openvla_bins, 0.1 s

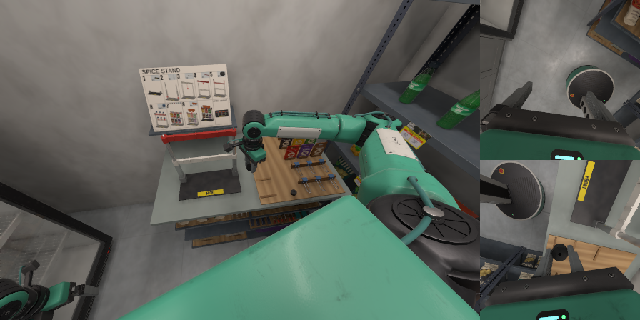R 44 27 659, 0 66 75, -53 -63 56, 30. L -521 442 496, 0 66 75, 90 -32 29, 110. Base. Head -26 49. Camera 1653, 0 -66 -75

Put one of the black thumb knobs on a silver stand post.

111 119 124 128 120 118 48 128 128 128 128 128 128 255 128 128 128 128 128
